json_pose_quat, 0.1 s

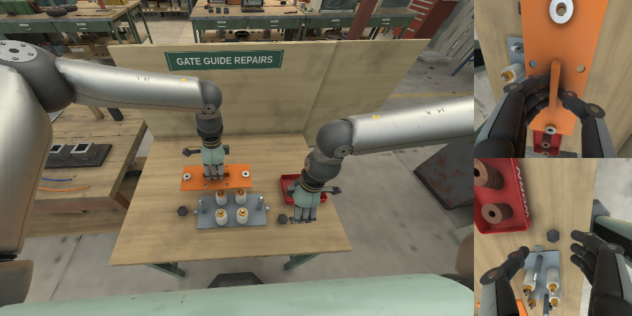R 362 -217 971, -1 0 -100, -100 1 1, 68, tips 0 -49 145, 23 37 147, 0 37 147, -23 37 147. L 504 53 993, -8 1 -100, 100 -1 -8, 6, tips 0 14 144, 23 -10 146, 0 -10 147, -23 -10 147. Base. Camera 133 -6 1522, 64 -4 -77, -6 -100 0
{"right": {"position": [0.362, -0.217, 0.971], "rotation": [0.001, 0.705, -0.710, -0.002], "gripper": 0.068, "thumb": [0.000, -0.049, 0.145], "index": [0.023, 0.037, 0.147], "middle": [0.000, 0.037, 0.147], "ring": [-0.023, 0.037, 0.147]}, "left": {"position": [0.504, 0.053, 0.993], "rotation": [0.034, -0.709, -0.704, 0.024], "gripper": 0.006, "thumb": [0.000, 0.014, 0.144], "index": [0.023, -0.010, 0.146], "middle": [0.000, -0.010, 0.147], "ring": [-0.023, -0.010, 0.147]}, "base": [0.000, 0.000, 0.000]}

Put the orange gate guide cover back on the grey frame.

{"right": {"position": [0.362, -0.217, 0.972], "gripper": 0.055, "thumb": [0.000, -0.039, 0.145], "index": [0.023, 0.033, 0.147], "middle": [0.000, 0.033, 0.147], "ring": [-0.023, 0.033, 0.147]}, "left": {"position": [0.469, 0.032, 0.993], "rotation": [0.035, -0.709, -0.704, 0.026], "gripper": 0.000, "thumb": [0.000, -0.008, 0.133], "index": [0.023, 0.002, 0.141], "middle": [0.000, 0.004, 0.141], "ring": [-0.023, 0.003, 0.141]}}
